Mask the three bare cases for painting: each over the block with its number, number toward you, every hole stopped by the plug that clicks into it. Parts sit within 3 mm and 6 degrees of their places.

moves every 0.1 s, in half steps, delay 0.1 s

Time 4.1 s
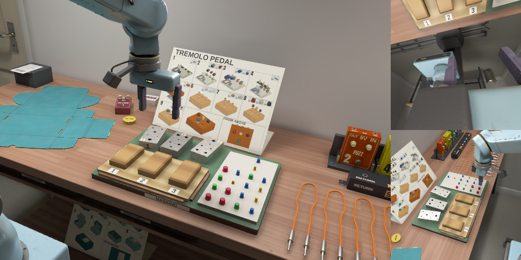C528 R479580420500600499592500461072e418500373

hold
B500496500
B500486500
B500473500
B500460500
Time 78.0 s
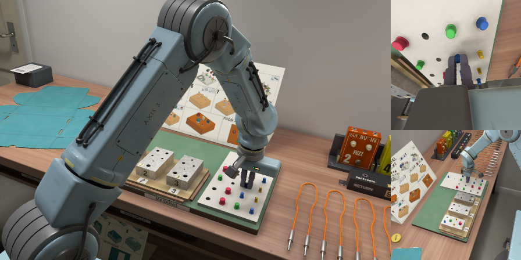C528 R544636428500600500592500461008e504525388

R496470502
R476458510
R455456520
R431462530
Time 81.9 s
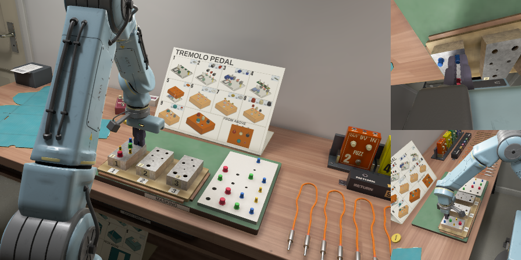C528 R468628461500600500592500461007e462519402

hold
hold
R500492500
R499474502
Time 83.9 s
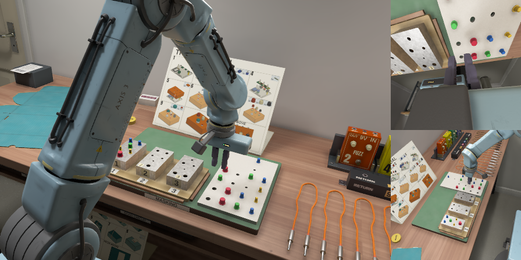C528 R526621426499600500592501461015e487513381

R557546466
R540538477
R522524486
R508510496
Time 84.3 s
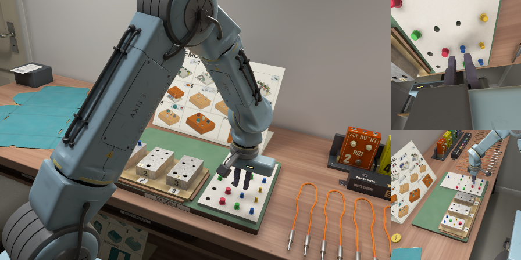C528 R539630418499600500592501461015e498518381

hold
hold
R500500500
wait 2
R500516500
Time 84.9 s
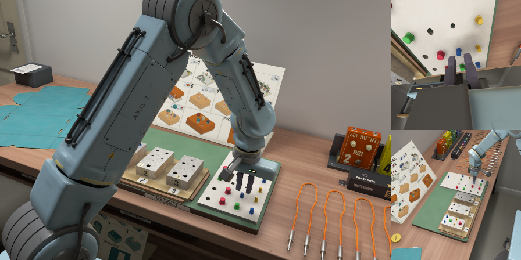C528 R540631418500600500592500461015e499518382

R500530500
R502526501
R501512498501500498485
R501504498
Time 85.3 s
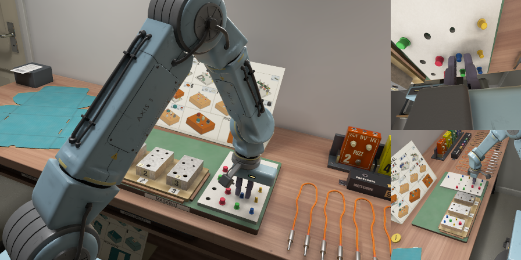C528 R540636418499600500592500461015e501521383

R503502499
hold
hold
hold
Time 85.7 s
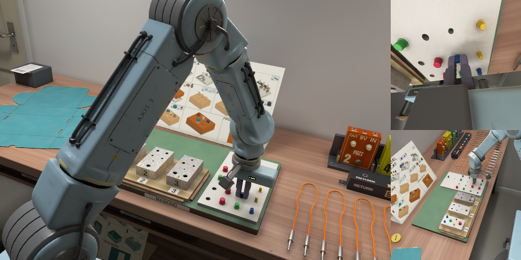C528 R540636417500600500592500461008e501521383

hold
hold
R500484500
R496468502
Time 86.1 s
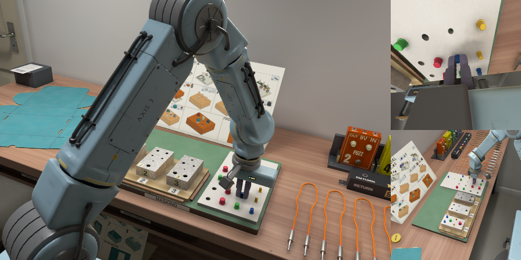C528 R540636417500600500592500461007e501521383

R479460510
R456460521
R437462532
R422468539499500502500
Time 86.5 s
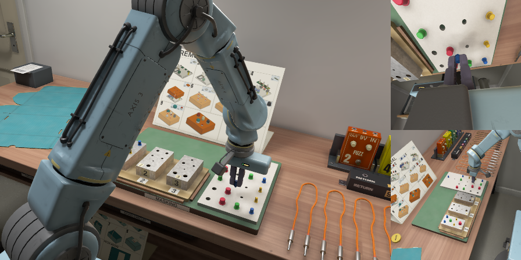C528 R534627421500600501592500461007e495516381

R414482543
R411492545
R411498545
R412500544
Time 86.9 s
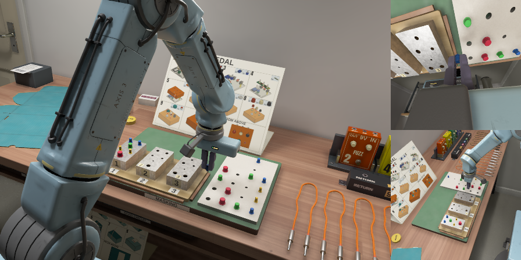C528 R513624431500600500592500461007e481512384

R412500544
R412500544
R414500543
R417502543
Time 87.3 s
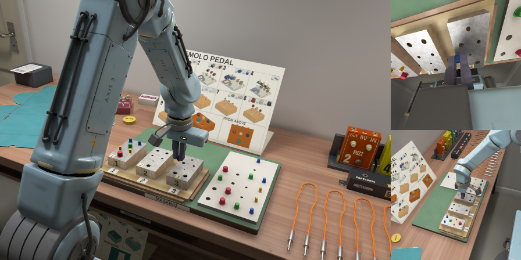C528 R495624440500600500592500461007e474512388

R429502536
R444502529
R462502520
R475504512
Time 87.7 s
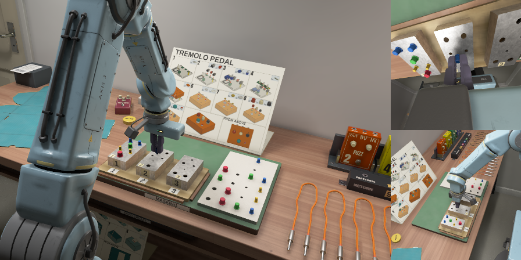C528 R481624447500600500592500461007e467513392

R489502505
hold
hold
hold
hold
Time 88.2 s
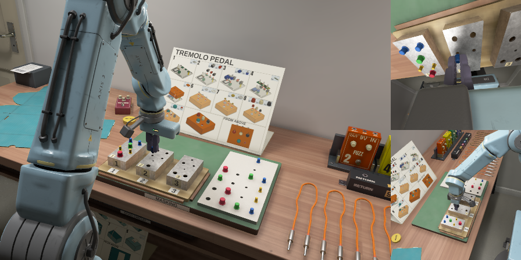C528 R479624448500600500592500461007e466513393

R498506499
R498512499
R498514499
R501516498
R500522500
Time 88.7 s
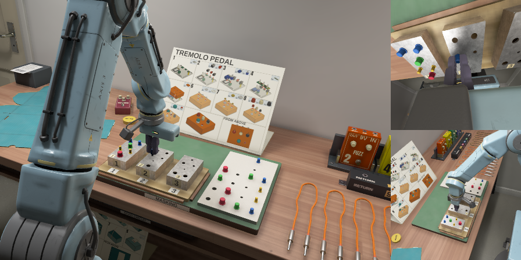C528 R479626448500600500592500461007e466514394

R500526500
R502526501
R502524501
R500512500
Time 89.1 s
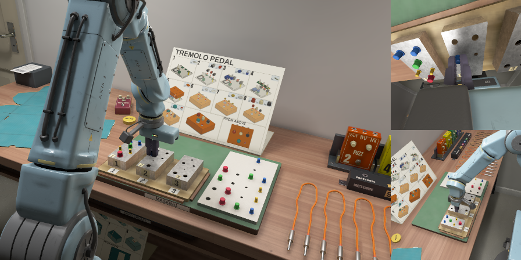C528 R479628448501600501592500461008e466515395

R500502500
hold
R500500500
hold
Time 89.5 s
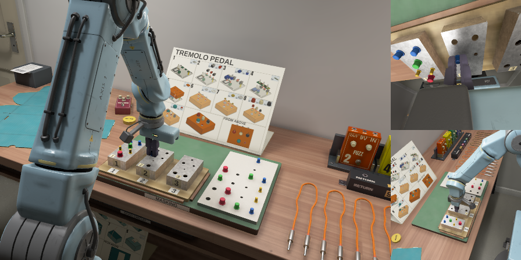C528 R479628448500600500592500461007e466515395

hold
R500500500500500500510
R500500500500500500506
hold
hold
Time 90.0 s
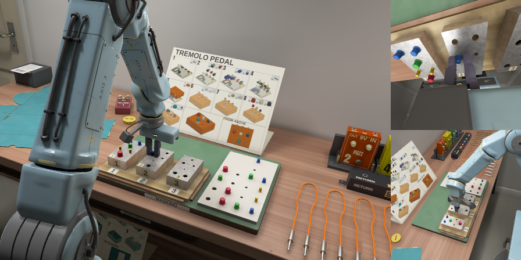C528 R479628448500600500592500461014e466515395

R500492500
R499474502
R512466496
R540470488
R567480483500500500504
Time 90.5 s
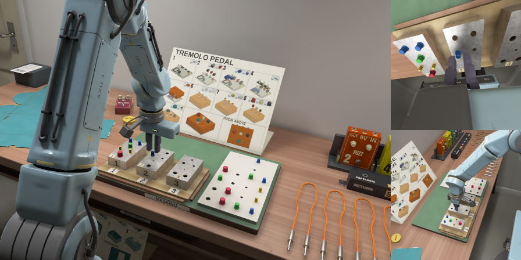C528 R480623448500600500592500461014e466513392

R587488480
R596496476
R600500474
R599500473
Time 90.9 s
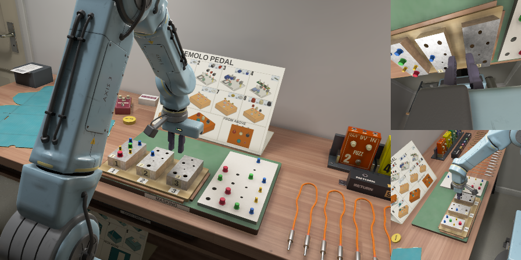C528 R497621443500600500592500461018e474512389

R597502475
R592516476
R581536481
R558546486
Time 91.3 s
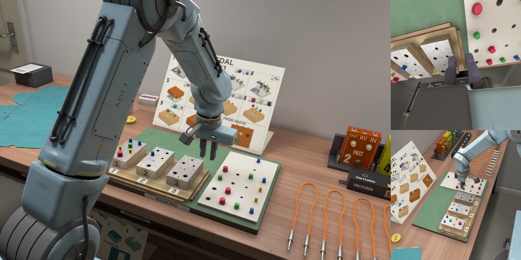C528 R519622438500600500592500461018e484515388

R529546493
R508532498
R501516498
hold
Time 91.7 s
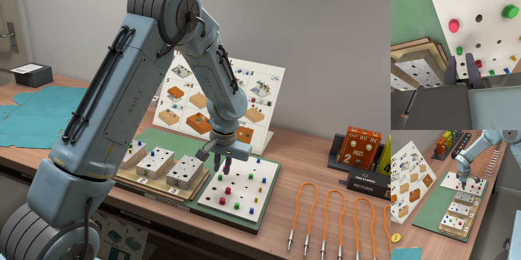C528 R527631436500600500592500461018e491520391

hold
hold
hold
R500516500
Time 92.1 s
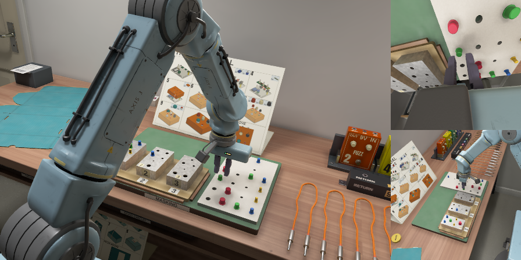C528 R527631435500600500592500461018e492520391

R500530500
R500526500
R500512500500500500483
hold
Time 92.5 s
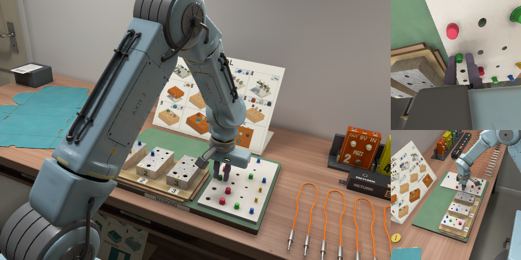C528 R527636435500600500592500461018e493522393

R503500499
hold
hold
hold
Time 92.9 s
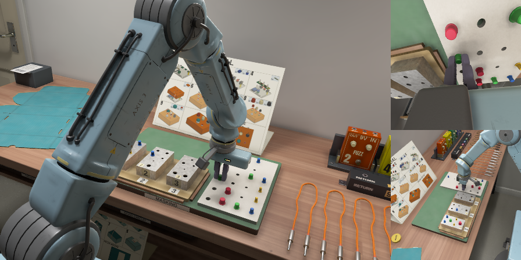C528 R527636435500600500592500461010e493522393

hold
hold
R500486500
R497468501
R485450507
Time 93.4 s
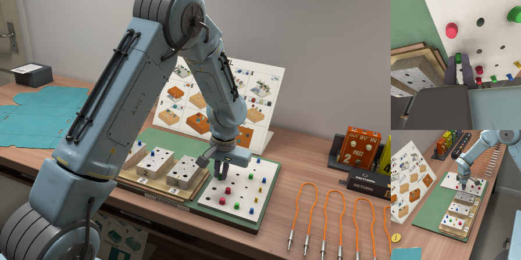C528 R527634435500600500592500461010e493522393

R468446515
R439458526
R415478536
R403494542
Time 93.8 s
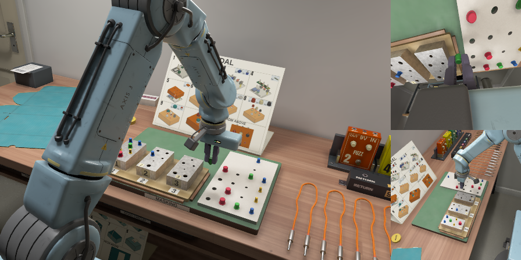C528 R517624440500600500592500461010e486517390

R400498543
R403500542
R407500540
R420502535
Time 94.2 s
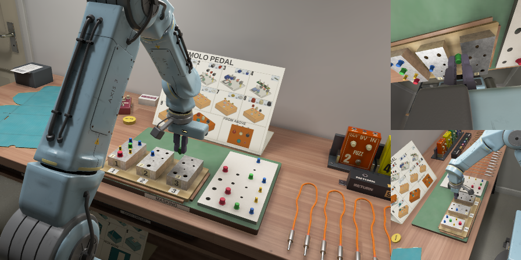C528 R496624449500600500592500461010e475515393

R435502528
R455504520
R469504513
R487502505
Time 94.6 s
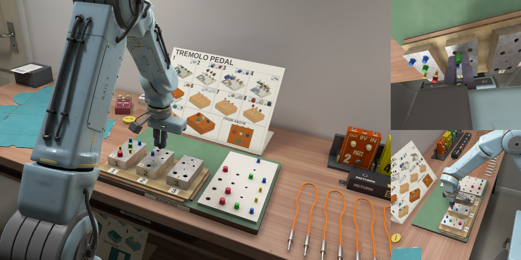C528 R483624455501600500592500461010e468516397

hold
hold
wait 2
R500506500
R500512500
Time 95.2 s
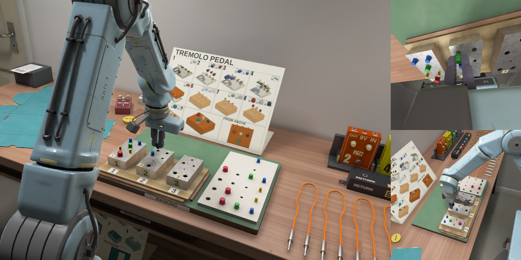C528 R482625455500600500592500461010e467516397

R502514501
R501516498
R500522500
R500526500
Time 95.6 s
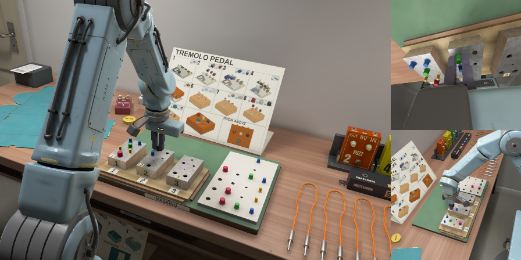C528 R482627455500600500592500461010e467517399

R500526500
R500524500
R500512500
R500502500
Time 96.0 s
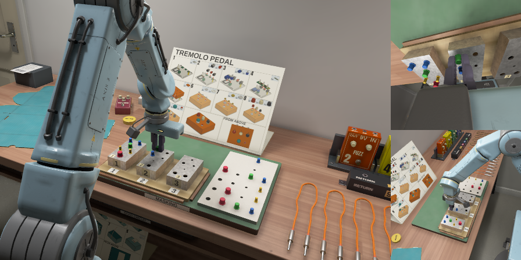C528 R482628455501600501592499461010e467518399

hold
R500500500
hold
hold
R500500500499500502510
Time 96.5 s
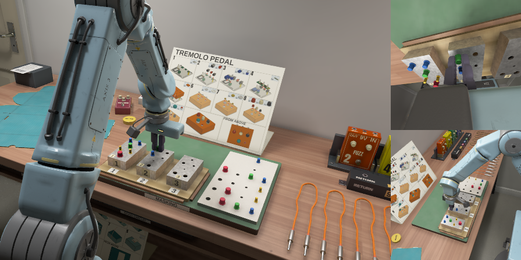C528 R482628455500600500592500461010e467518399

R500500500499500502506
hold
hold
hold
hold
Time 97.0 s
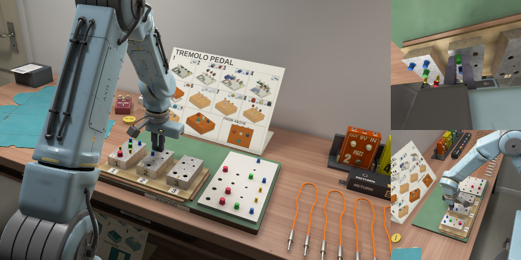C528 R482628455500600500592500461011e468518399

hold
hold
R500492500
R497474501
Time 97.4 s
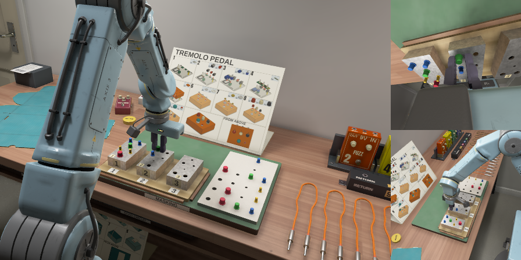C528 R482628455500600500592500461016e468518399

R511464498
R536466493
R566474489500500500504
R585482486
